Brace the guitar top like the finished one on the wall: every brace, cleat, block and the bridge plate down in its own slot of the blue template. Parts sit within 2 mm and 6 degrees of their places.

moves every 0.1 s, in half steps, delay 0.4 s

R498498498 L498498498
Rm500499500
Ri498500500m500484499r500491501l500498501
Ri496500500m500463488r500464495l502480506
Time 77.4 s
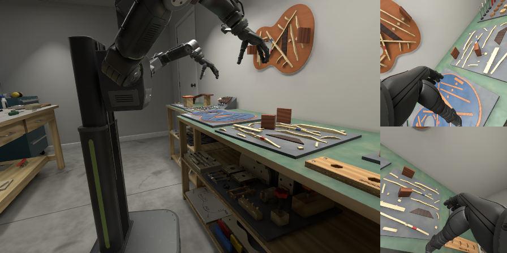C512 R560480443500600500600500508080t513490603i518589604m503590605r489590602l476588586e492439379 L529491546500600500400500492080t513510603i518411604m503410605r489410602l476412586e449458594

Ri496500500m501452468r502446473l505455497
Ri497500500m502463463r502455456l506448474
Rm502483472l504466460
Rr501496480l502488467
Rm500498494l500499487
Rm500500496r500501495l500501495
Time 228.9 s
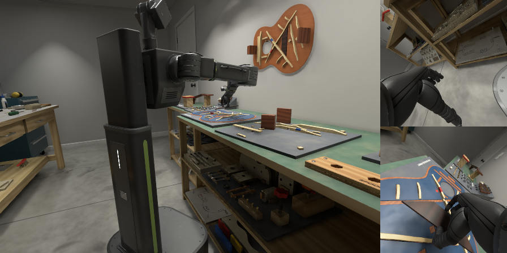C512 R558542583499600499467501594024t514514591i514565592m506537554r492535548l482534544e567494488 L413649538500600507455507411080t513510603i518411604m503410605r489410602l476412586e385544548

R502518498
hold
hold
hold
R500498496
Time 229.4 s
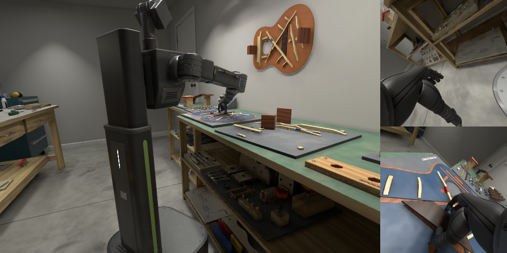C512 R555555590500600499460501591024t514514591i514565592m506537554r492535548l482534544e559501497 L413649538500600507455507411080t513510603i518411604m503410605r489410602l476412586e385544548

hold
hold
hold
hold
hold
hold
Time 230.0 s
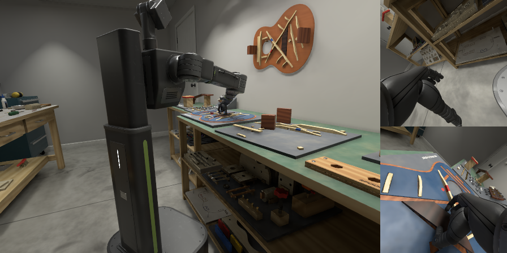C512 R556556590500600500460500592024t514514591i514565592m506537554r492535548l482534544e559501497 L413649538500600507455507411080t513510603i518411604m503410605r489410602l476412586e385544548

hold
R500498496
hold
hold
R498498496
hold
hold
Rt501505499i500496499
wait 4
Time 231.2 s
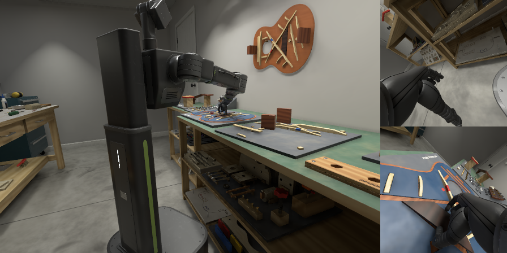C512 R556555590500600500460500592024t514514591i514565592m506537554r492535548l482534544e559501496 L413649538500600507455507411080t513510603i518411604m503410605r489410602l476412586e385544548

hold
hold
hold
R506498500502502500500
R510500505
R510500505
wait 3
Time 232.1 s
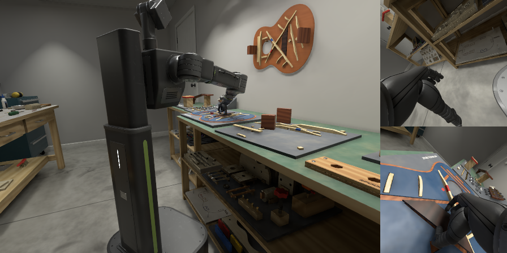C512 R556555590500600500460500592024t514514591i513565592m506537554r492535548l482534544e559501496 L413649538500600507455507411080t513510603i518411604m503410605r489410602l476412586e385544548

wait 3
R500500496
hold
R500506496
R498510498
R498512498
R500508498
R500504498
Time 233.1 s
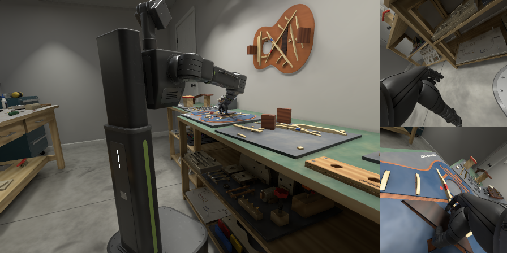C512 R557556591500600500461500592024t514514591i513565592m506537554r492535548l482534544e558501497 L413649538500600507455507411080t513510603i518411604m503410605r489410602l476412586e385544548

hold
hold
hold
hold
hold
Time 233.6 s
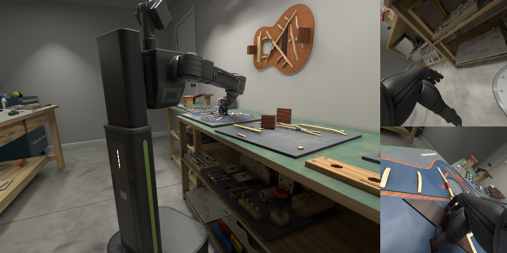C512 R557558591500600500461500592024t514514591i513565591m506537554r492535548l482534544e558503498 L413649538500600507455507411080t513510603i518411604m503410605r489410602l476412586e385544548

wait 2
Rt500502499i500498499
Rt500499500i500499500
Ri500501500
Rt500498500i500502500
Rt499497500i500503500
Rt498496501i499504501
Ri499504500
Rt498497501i499503500
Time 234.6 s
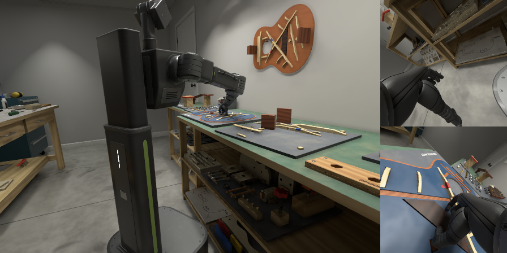C512 R557558591500600500461500592025t514514591i513565591m506537554r492535548l482534544e557503498 L413649538500600507455507411080t513510603i518411604m503410605r489410602l476412586e385544548

hold
hold
Ri500499500
Rt500498500
hold
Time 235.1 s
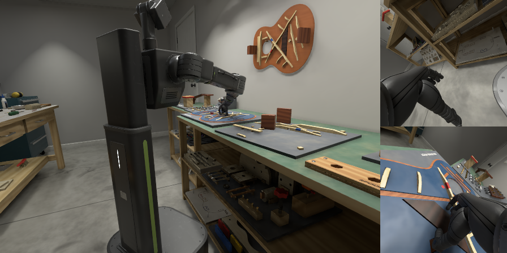C512 R557558591500600500461500592031t512510591i513570591m506537554r492535548l482534544e557503498 L413649538500600507455507411080t513510603i518411604m503410605r489410602l476412586e385544548

Rt501498500
Rt502499500
hold
Rt503499500
hold
hold
Rt502500500
Rt502500500
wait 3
Rt500500501
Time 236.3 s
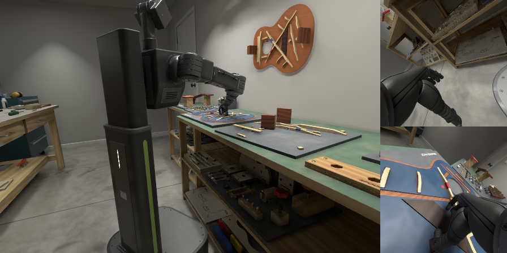C512 R557558591500600500461500592031t514509591i513569591m506537554r492535548l482534544e557503498 L413649538500600507455507411080t513510603i518411604m503410605r489410602l476412586e385544548

hold
Rt499500501
hold
hold
Rt498501501
hold
Rt497501501
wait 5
R500482498
R503462492
R509444461500504500500t501499500m500500502r500500501l500500501
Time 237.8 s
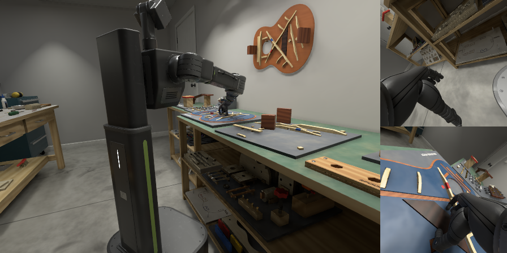C512 R557558591500600500461500592030t512510592i513569591m506537554r492535548l482534544e557502498 L413649537500600507455507411080t513510603i518411604m503410605r489410602l476412586e385544548

R515442421500506500500t502499499m500499504r500499504l500499503e569464415
R524454382500508502500m500500505r500499503e582466380
R528470356500508502500m500500505
R531482344500508502500m500500504r500500502l500500501
R531488340500510502500l500500501
R531490340498510502500l500500501
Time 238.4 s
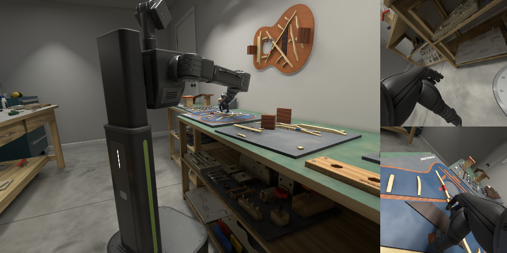C512 R558550586501600500462500593031t512510592i513569591m506537556r492535549l482534545e564499491 L413650538500600507455507411080t513510603i518411604m503410605r489410602l476412586e385544548

R531492340498510502500r500500502l500500501
R531492340498510502500m500500501r500499503l501500503
R531492340498510502500e491474345
R531492340498508502500l500500501
R531490342498508502500l500500501
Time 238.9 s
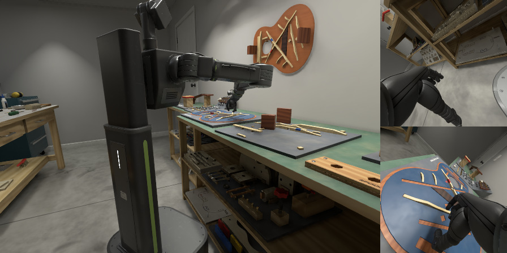C512 R565546554501600501469499595031t513510591i513569591m506537562r492535553l482533547e577494459 L413649537500600507455507411080t513510603i518411604m503410605r489410602l476412586e385544548

R531492340498510502500
R531490342498510500500
R531490340498510500500
R531490342498510500500
R531490342498510502500e413470386
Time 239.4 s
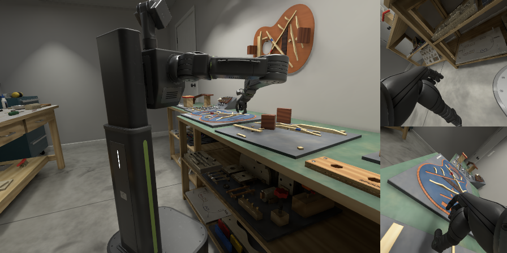C512 R572544521500600501476499597031t513510591i513569591m506537562r492534556l482533550e575490426 L413649537500600508455507411080t513510603i518411604m503410605r489410602l476412586e385544548

R531492342498510502500e406472398
R531492342500510502500
R533492340500510500500
R533490340500510500500
R531490340498510500500
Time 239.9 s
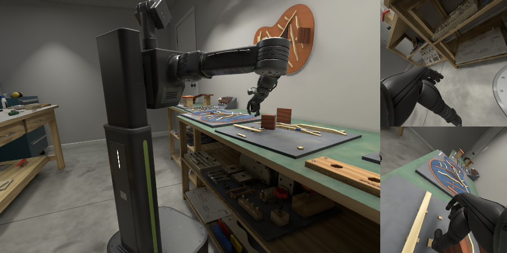C512 R579542488501600500483500599031t513510591i513569591m506537563r492534556l482533551e560482398 L413649537500600508455507411080t513510603i518411604m503410605r489410602l476412586e385544548

R531490342498510502500
R533492342498508502500
R533494342498510500500
R533500344498510500500
R528516354498510500500
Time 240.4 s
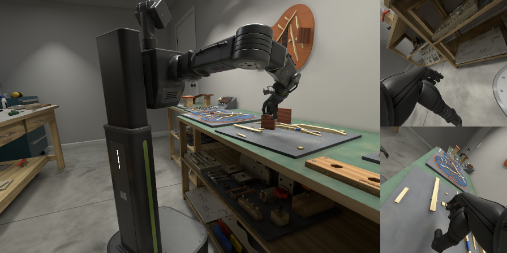C512 R586541455500600501491499600031t513510591i513569591m506537563r492534556l482533551e540478382 L413649537500600508455507411080t513510603i518411604m503410605r489410602l476412586e385544548

R525536374
R517560413498504500500
R510574453
R504570480
R500554494
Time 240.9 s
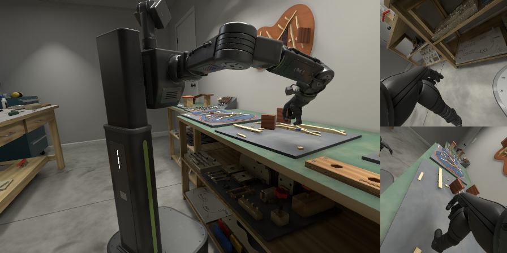C512 R593541422500600501498499600031t513510591i513569591m506537563r492534556l482533551e529479376 L413649537500600508455507411080t513510603i518411604m503410605r489410602l476412586e385544548

R498532500
hold
hold
R500500500
hold
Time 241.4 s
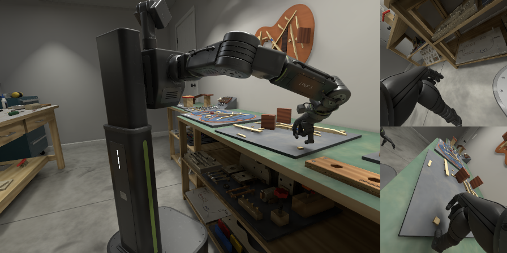C512 R595554410500600500499500600031t513510591i513569591m506537563r492534556l482533551e531484377 L413649537500600508455507411080t513510603i518411604m503410605r489410602l476412586e385544548

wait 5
R498498502
R498498504
hold
hold
hold
hold
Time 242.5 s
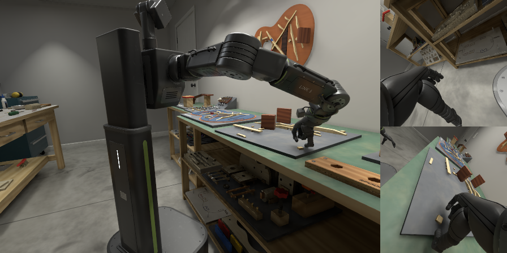C512 R595556410500600500499500600031t513510591i513569591m506537563r492534556l482533551e531484377 L413649537500600508455507411080t513510603i518411604m503410605r489410602l476412586e385544548

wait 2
R502502504t500504499i500495500
R503506506502498500500t501510499i501489500
R503510506t501510499i501489500
R502512504t501504500i501495500
R500518502i500497500
R498520502
R500518502t500501500
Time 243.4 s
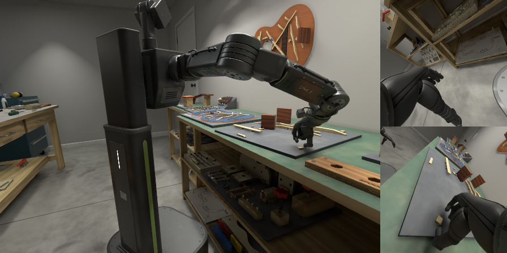C512 R596557411500600500499500600022t513515591i514563591m506537563r492534556l482533551e532485378 L413649537500600508455507411080t513510603i518411604m503410605r489410602l476412586e385544548

R500516500
Rt500503499i501497499m500500499r500500499l500500499
R498504500t500502500i500500501m499500500r499500500
Rt500502500i500498500
Rt500504499i500497499m500500498r500500498l500500498
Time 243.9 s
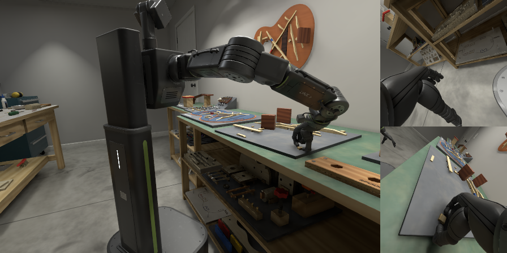C512 R596560412500600501499499600016t514518591i514558591m506537563r492534556l482533551e533486378 L413649537500600508455507411080t513510603i518411604m503410605r489410602l476412586e385544548

hold
Rt500504499m500500497l501500498
Ri500497500m500500497r500500498l501500498
Rt500503500r500500498
Ri500497500m500500497r500500498l500500498
Rt500503500i500497500r500500498l500500498
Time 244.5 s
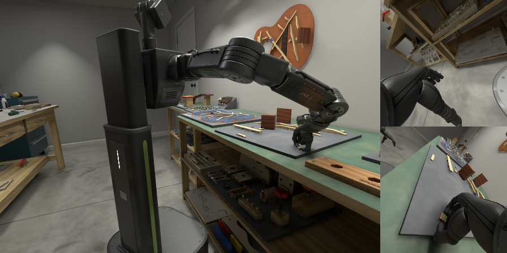C512 R596561412500600501499499600011t514522590i515555590m505537561r492533554l482533549e534487378 L413649537500600508455507411080t513510603i518411604m503410605r489410602l476412586e385544548

Rm500500497r500500498
Ri500497500l500501498
Rt501503500m500501498r500501498
hold
R500498502t501503499i501497499
